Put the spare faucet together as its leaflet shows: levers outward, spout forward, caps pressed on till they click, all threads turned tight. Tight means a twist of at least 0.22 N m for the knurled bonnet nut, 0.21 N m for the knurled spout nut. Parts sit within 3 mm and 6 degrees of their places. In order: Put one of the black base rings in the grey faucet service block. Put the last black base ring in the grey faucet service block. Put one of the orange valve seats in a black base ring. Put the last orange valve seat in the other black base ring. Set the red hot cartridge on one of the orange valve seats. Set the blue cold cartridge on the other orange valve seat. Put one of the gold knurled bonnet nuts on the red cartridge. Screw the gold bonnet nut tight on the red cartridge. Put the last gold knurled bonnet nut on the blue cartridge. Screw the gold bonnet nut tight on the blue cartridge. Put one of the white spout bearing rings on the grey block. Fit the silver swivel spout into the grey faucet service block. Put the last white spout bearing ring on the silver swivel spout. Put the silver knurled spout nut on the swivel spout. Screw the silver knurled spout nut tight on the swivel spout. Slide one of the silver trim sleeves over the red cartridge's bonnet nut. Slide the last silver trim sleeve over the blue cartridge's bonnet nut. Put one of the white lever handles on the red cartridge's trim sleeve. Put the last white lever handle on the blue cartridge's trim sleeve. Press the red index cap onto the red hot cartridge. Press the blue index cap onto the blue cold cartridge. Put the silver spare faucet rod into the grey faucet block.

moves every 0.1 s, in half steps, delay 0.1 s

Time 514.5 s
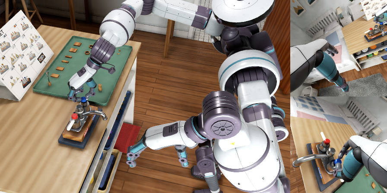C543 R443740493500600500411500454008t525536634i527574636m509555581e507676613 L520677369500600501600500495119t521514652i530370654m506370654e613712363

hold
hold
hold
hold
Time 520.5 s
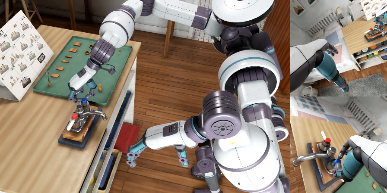C543 R443741493500600500412500453008t525536634i527574635m509555579e507678613 L520677370500600501600500495119t521514652i530370654m506370654e613712363

hold
R500502498
R500498500
R500496500
R500494500
R500492500
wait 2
R500500500
hold
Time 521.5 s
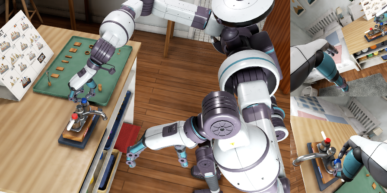C543 R443741493500600500412500453008t525536635i527574636m509555579e507678613 L520677369500600501600500495119t521514652i530370654m506370654e613712363

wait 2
Rt501510495i501492496
Rt500503499i500497499
Rt500499500i500501500
hold
Rt500499500i500502500
Rt500498500i500503500m500500501
Rt500496499i499507499m500499507
R502500500t500495499i499508499m500500507
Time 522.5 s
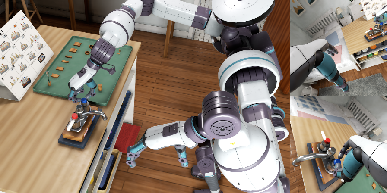C543 R443741493500600500412500453011t525535634i527576636m509555580e507678613 L520677369500600501600500495119t521514652i530370654m506370654e613712363

Rt499497499m500500507
Rt499500500i499503500m500500507
Rm500499506
R498494500
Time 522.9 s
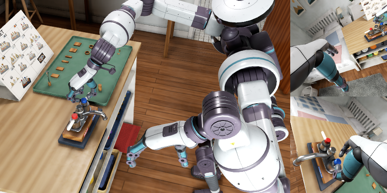C543 R443741493500600500412500453017t524532634i526584635m509554590e507678613 L520677369500600501600500495119t521514652i530370654m506370654e613712363

R498486500m500500502
R500476500
R500468500
R500464500
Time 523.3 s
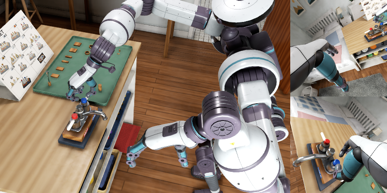C543 R443738493500600500412500453016t524532634i526584635m509554593e508676613 L520677369500600501600500495119t521514652i530370654m506370654e613712363

R500468500
R500474500e504480500
R500482500
R500490500
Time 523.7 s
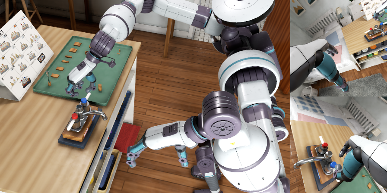C543 R443731493500600500412500453016t524532634i526584635m509554593e508673613 L520677369500600501600500495119t521514652i530370654m506370654e613712363

hold
hold
hold
Rt500500501i499502503
Rt501493510i498511512
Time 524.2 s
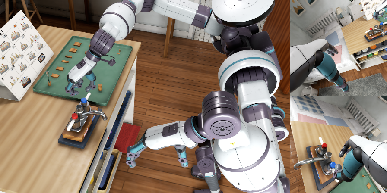C543 R443730493500600500412500453016t524532634i525584636m509554593e508672613 L520677369500600501600500495119t521514652i530370654m506370654e613712363

Rt501477519i496528519
Rt501464518i497536515
Rt500463508i499532505
Rt497475500i500515499
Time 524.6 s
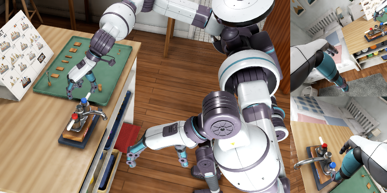C543 R443730493500600500412500453069t525499654i521622655m509554593e508672613 L520677369500600501600500495119t521514652i530370654m506370654e613712363

Ri500508498
hold
hold
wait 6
R494498506t500507501i500491502
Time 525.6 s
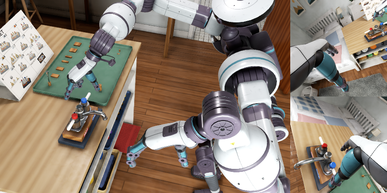C543 R443730493500600500412500453085t522487652i521630653m509554593e508672613 L520677369500600501600500495119t521514652i530370654m506370654e613712363

R487496513t500511501i500487502
R480496523t499513501i500485502
R476496528t499512500i500488500
R469498536t500511500i500489500
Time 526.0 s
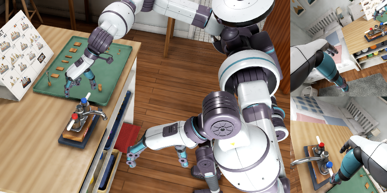C543 R439729497500600500412500453063t521500653i521614655m509554593e509673616 L520677369500600501600500495119t521514652i530370654m506370654e613712363

R463500542500500502500t500511500i500489500
R456500551t500511500i500490500e506504526
R452500555t500512500i500489500e508504529
R450500557498500502500t500511500i500489500e506508526
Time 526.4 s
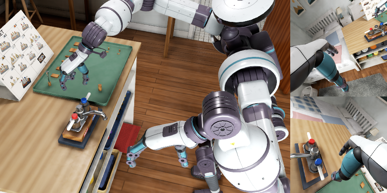C543 R430729508499600500412500453043t521514653i522600655m509554593e510674621 L520677369500600501600500495119t521514652i530370654m506370654e613711363

R448504559t500510500i500489500
R448502559t500509500i501489500
R448502559500500502500t500509500i501489500
R450504559t500509500i501495500
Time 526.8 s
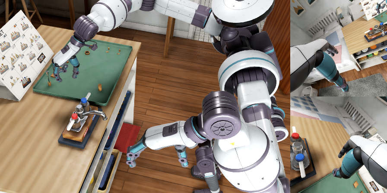C543 R419730520499600499412499453025t521525653i522587655m509554593e511678626 L520677369500600501600500495119t521514652i530370654m506370654e613712363

R450504557500500502500t500509500i501495500e505510516
R448506557498500502500t500501499i500496499e505506514
R448506559498500504500t501508498i502486497m500500497e501512512
R450508559t500501500i500499500m499500500
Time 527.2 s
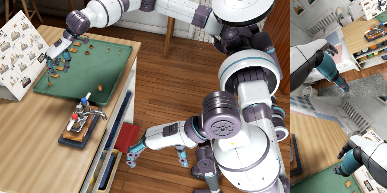C543 R408731533497600498412497453014t522532652i523580654m509554592e512680629 L520677369500600501600500495119t521514652i530370654m506370654e613711363

R450512557t500502501m500500501
R448506557500500502500t499498501i499504501m500500502
R452510555500500502500t500509498i501491498m500500498
R456512551t500501500i500501500m499500500
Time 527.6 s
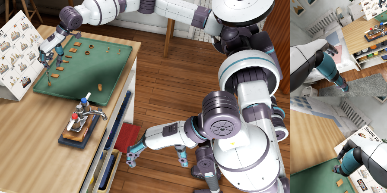C543 R397733545497600498412496453011t521535653i523578654m509554592e511685630 L520677369500600501600500495119t521514652i530370654m506370654e613712363

R461514543m500500501e498512496
R467516536500500502500e500510498
R474516528e500510498
R485516517
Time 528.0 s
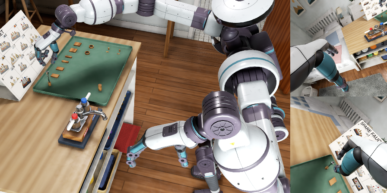C543 R390736553496600498412495453012t521535653i523581654m509554593e511688629 L520677369500600501600500495119t521514652i530370654m506370654e613712363

R493518508
R498512504
hold
hold
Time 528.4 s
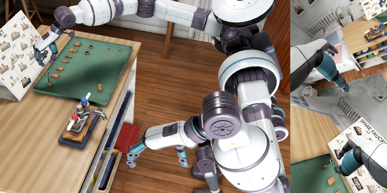C543 R389739555496600498412495453012t521535653i523581654m509554593e511689629 L520677369500600501600500495119t521514652i530370654m506370654e613712363

hold
R501506492500502502500
R499516484
R500522474
R500522472
